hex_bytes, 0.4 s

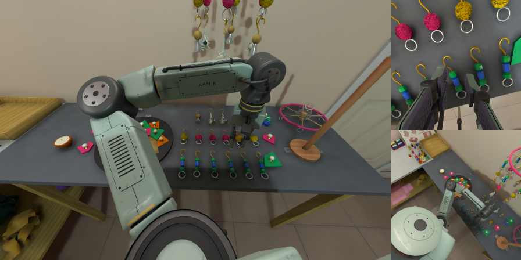R 153 360 305, -1 100 0, 94 1 -34, 25. Base. Head -13 45. Camera 463, 0 70 71, 100 0 0

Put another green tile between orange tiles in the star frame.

935C938E7802814A9ECA0800800800800800
